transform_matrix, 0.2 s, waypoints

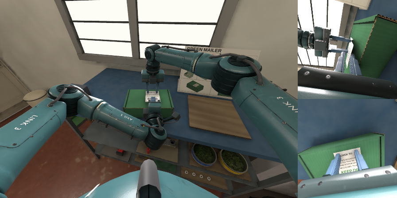R 591 -20 908, 5 0 -100, 0 -100 0, 40. L 491 -22 918, 99 0 -13, -13 0 -99, 14. Base. Head 0 40. Camera 113 0 1248, 77 0 -64, 0 -100 0
right matrix: 0.999 -0.005 0.047 0.591 -0.005 -1.000 -0.003 -0.020 0.047 0.003 -0.999 0.908; gripper: 0.040
left matrix: 0.000 -0.127 0.992 0.491 -1.000 0.005 0.000 -0.022 -0.005 -0.992 -0.127 0.918; gripper: 0.014
base: 0.000 0.000 0.000
head: -0.001 0.700

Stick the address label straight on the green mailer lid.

right matrix: 0.999 -0.005 0.046 0.591 -0.005 -1.000 -0.009 -0.020 0.046 0.009 -0.999 0.903
left matrix: 0.000 -0.128 0.992 0.490 -1.000 0.008 0.001 -0.022 -0.008 -0.992 -0.128 0.918
